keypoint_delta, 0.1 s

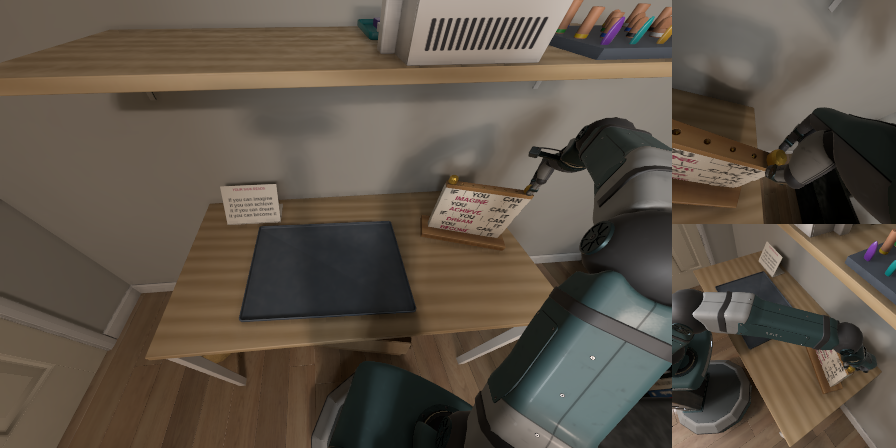R 582 427 521, 0 100 0, 57 0 82, 15, tips 16 26 125, 15 67 125, 7 44 72. Base. Head 26 49. Camera 1437, 0 75 66, 100 0 0

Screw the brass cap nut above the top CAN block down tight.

R500500500498500496503500503t492499500i508501500m500500499 B500500500
